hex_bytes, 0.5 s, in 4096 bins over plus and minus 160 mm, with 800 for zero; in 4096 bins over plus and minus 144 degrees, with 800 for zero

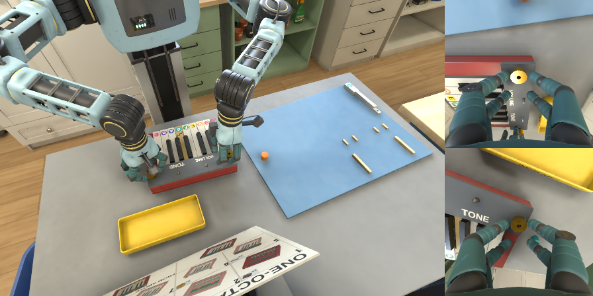R -228 561 375, -7 99 9, -79 0 -61, 29, tips 18 -22 131, 19 22 131, -19 21 131, -19 -21 130. L -23 560 417, -15 99 -4, 27 0 -96, 29, tips 18 23 131, 19 -23 131, -19 -21 131, -19 21 131. Base. Camera 630, -4 79 62, 100 5 0

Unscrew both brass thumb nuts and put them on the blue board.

87972C7F3869800B88BD780080080080080080080080080080080080087A7367EF892804B80BD4800800800800800800800800800800800800800800800
